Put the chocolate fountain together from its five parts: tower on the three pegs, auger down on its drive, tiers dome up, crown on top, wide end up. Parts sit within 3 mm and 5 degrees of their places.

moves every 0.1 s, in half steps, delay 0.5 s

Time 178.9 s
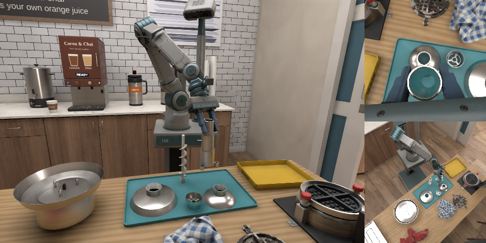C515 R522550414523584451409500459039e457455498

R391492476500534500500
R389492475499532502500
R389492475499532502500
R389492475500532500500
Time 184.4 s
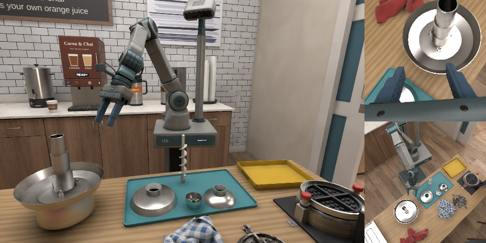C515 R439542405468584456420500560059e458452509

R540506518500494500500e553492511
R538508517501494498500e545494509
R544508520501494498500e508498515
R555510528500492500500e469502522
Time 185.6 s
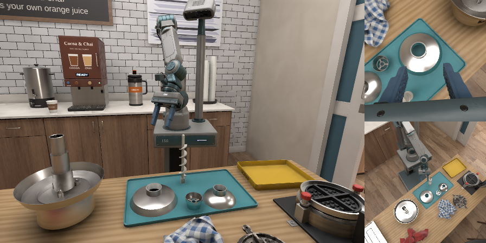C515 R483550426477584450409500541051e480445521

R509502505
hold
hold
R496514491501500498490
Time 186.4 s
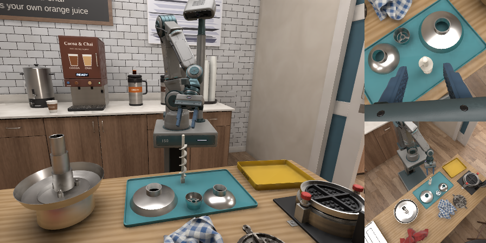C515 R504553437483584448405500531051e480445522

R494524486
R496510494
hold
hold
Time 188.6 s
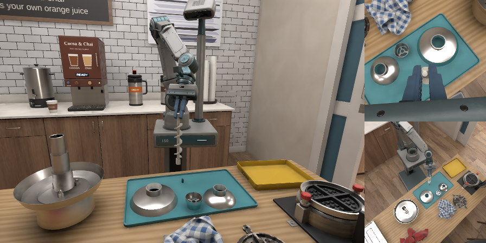C515 R495540427483584448405500530009e469447525

R413454460e459520493
R413452460e458522485
R412452457500498500500e458522481
R411452459
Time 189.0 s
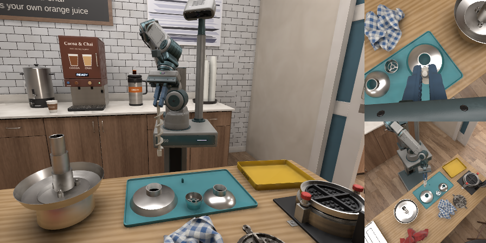C515 R475527417483584448405500530009e454452527

R413452460
R413452460
R414454458
R414454458
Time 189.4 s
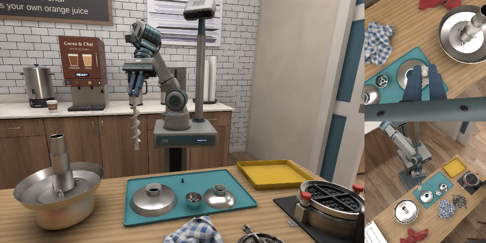C515 R458518410484584448405500530009e447455525

R414452458
R413452460
R416456462
R426462465
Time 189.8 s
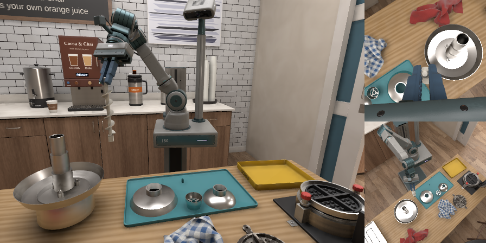C515 R437507400484584448404500529009e437462517

R448482474
R470504485499500502500
hold
R496502500
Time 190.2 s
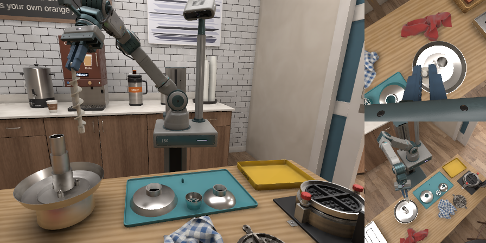C515 R420498392484584448404500529009e433467508

hold
hold
R501514498
R501528498
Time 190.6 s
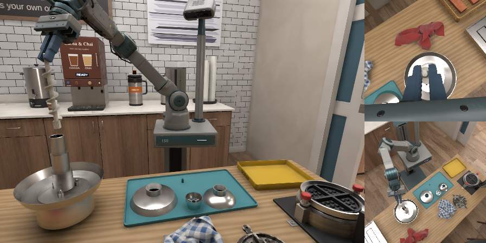C515 R409494386484584448404500529009e430472499

R501538498
R500540500
R502540501
R502540501
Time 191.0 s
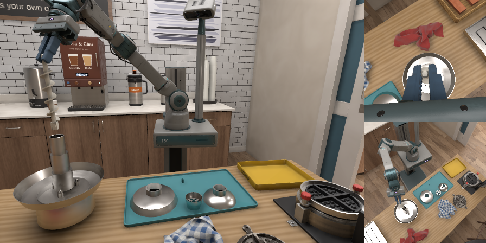C515 R408494386484584448404500529009e430472499

R500540500
R500542500
R500550500
R500558500
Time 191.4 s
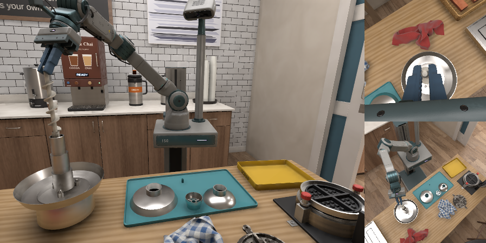C515 R408503385484584448404500529009e428473501

R500570500
R502578501
R499578502500498500500
R499572502
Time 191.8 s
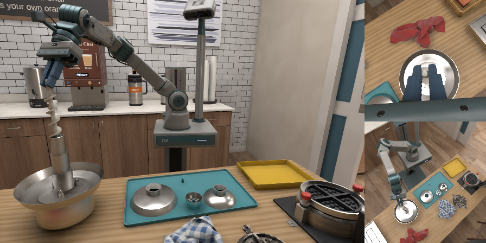C515 R408512385484584448404500529009e426475503

R500556500e484520501
R502540501
R502528501
R500524500
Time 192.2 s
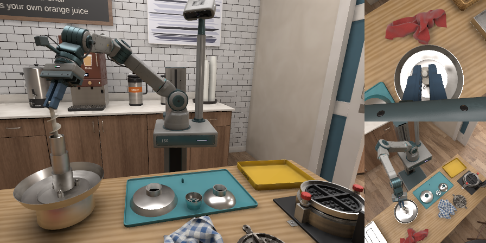C515 R408529385484584448404500529009e423478504

R500522500
R500520500
R500512500
hold
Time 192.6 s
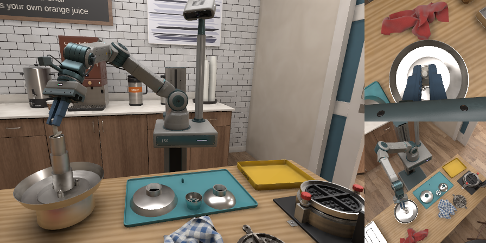C515 R408539386484584448404500528009e420482504

hold
hold
R500500500500500500519
hold
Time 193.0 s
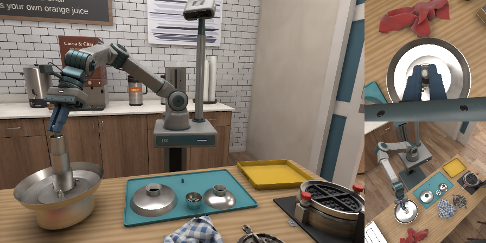C515 R408543385484584448404500528009e419483504

hold
hold
hold
hold
hold
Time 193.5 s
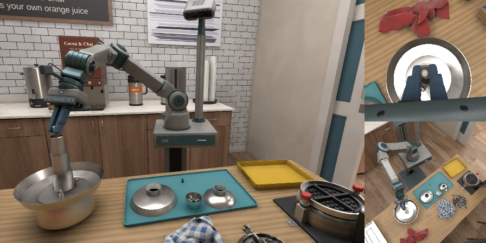C515 R408543385484584448404500528028e419483504

hold
hold
hold
hold
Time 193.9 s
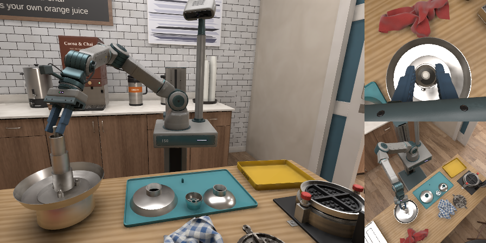C515 R408543385484584448404500528028e419483504

hold
R504480513
R512464524500500500504
R533470537
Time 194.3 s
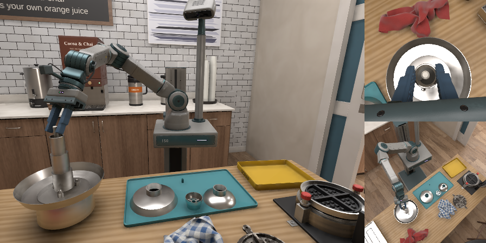C515 R408543385484584448404500528028e419483504

R557496538498500499508
R571530532497500501500
R578554524496500500508
R579566520496500500500
R579566520497498501508e534472486
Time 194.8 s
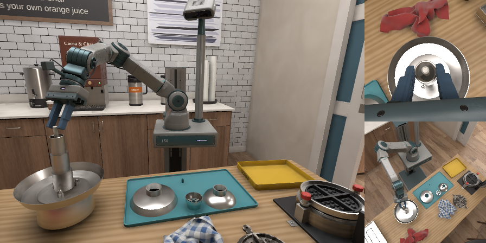C515 R409540388484584448404500528032e421480506

R581566521497498501500e535474475
R580566518497500501508e536478469
R580566518497500501500e528488463
R579566520496500500508e508506462
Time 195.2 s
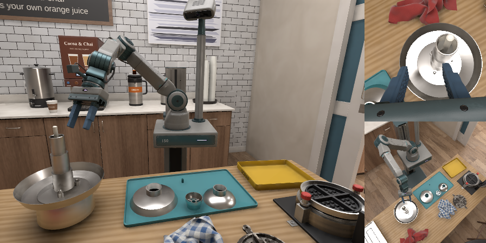C515 R423544395484582446404500529048e426472511

R579566520496500500500e486524457
R579568520497500501508e472542450
R580568518497500501500
R579566520496500500507
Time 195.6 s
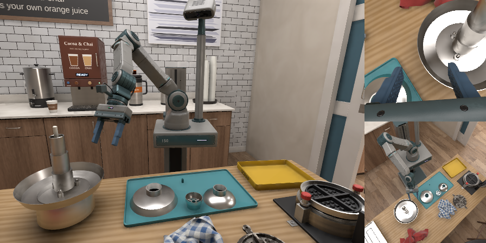C515 R442561400483581443404500528064e436466504

R576562518496500500500
R570558517497500501500
R554544514497500501500
R537530510
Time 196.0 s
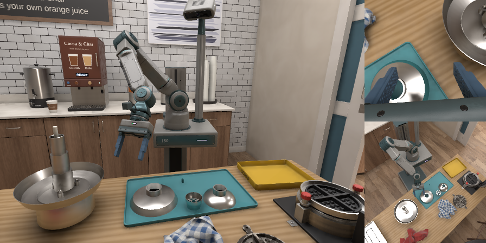C515 R457573404483579442404500528080e433471497

R517514506
R505504503500498500503e498512495
R500500500
R498500499500500500500
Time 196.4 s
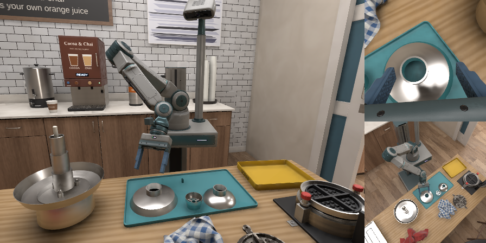C515 R475588408483578439404500528087e429486479

hold
hold
hold
R496514489500500500493
